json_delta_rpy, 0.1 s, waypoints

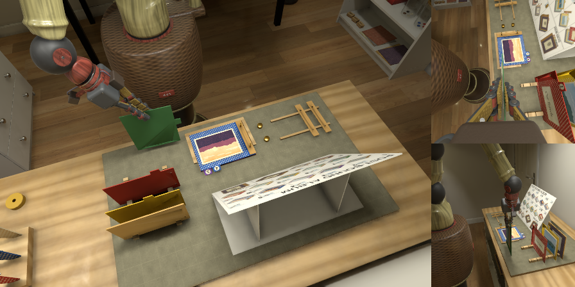R 419 -77 215, -1 42 -91, 100 -3 -2, 4. Base. Camera 943 12 831, -51 11 -85, 28 96 -4

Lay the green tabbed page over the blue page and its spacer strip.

{"arm": {"position": {"x": 9.5, "y": 13.6, "z": 12.9}, "rotation": {"roll": 1.4, "pitch": 5.1, "yaw": -12.4}, "grip": 0.00}, "base": {"forward": -0.2, "left": -0.7, "turn_left": 0.0}}
